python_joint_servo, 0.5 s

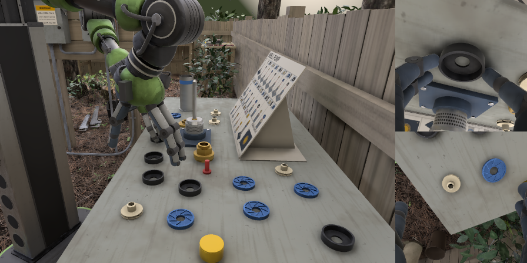R joints 0 39 37 0 -116 0, 600 -221 145, 0 0 -100, 100 0 0, 126, tips 0 -75 146, 12 74 147, -12 74 147. L joints -34 2 68 -30 -98 -12, 421 107 20, 35 13 -93, -53 85 -8, 54, tips 0 34 145, 12 -33 147, -12 -42 147. Torso joints 816. Base. Camera 887 -604 365, -39 84 -37, 91 42 1
right.servo_j([0.000, 0.683, 0.639, 0.000, -2.019, 0.000])
right.gripper.move(0.126)
right.move_thumb(0.000, -0.075, 0.146)
right.move_index(0.012, 0.074, 0.147)
right.move_middle(-0.012, 0.074, 0.147)
left.servo_j([-0.596, 0.036, 1.191, -0.521, -1.713, -0.210])
left.gripper.move(0.054)
left.move_thumb(0.000, 0.034, 0.145)
left.move_index(0.012, -0.033, 0.147)
left.move_middle(-0.012, -0.042, 0.147)
torso.move(0.816)
base.move(0.000, 0.000, 0.000)

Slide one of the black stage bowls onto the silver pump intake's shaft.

right.servo_j([0.000, 0.682, 0.641, 0.000, -2.020, 0.000])
left.servo_j([-0.599, 0.015, 1.265, -0.524, -1.761, -0.234])
left.gripper.move(0.038)
left.move_thumb(0.000, 0.029, 0.145)
left.move_index(0.012, -0.027, 0.147)
